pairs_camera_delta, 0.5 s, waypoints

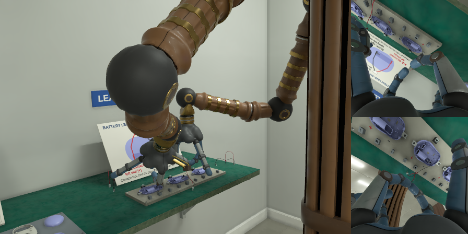R 54 202 1137, 4 99 14, 84 -11 53, 0, tips 0 -8 162, 131 0 169, 0 9 162, -134 0 168. L -87 205 1041, -23 61 75, 28 78 -55, 12, tips 0 16 163, 146 0 158, 0 -16 163, -146 0 158. Base. Camera 1302, -4 -99 -13

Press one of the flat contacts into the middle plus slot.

R: position x=+0 y=+0 z=+0 thumb thumb_x=+0 thumb_y=+2 thumb_z=-2 index index_x=+0 index_y=+0 index_z=+0 middle middle_x=+0 middle_y=-2 middle_z=-1 ring ring_x=-4 ring_y=+0 ring_z=-3 | L: position x=+7 y=+1 z=+19 rotation rx=+0.0 ry=-0.4 rz=-0.2 grip=-1 thumb thumb_x=+0 thumb_y=+0 thumb_z=+0 index index_x=+0 index_y=+0 index_z=+0 middle middle_x=+0 middle_y=+0 middle_z=+0 ring ring_x=+0 ring_y=+0 ring_z=+0 | base forward=+0 left=+0 turn_left=+0.0
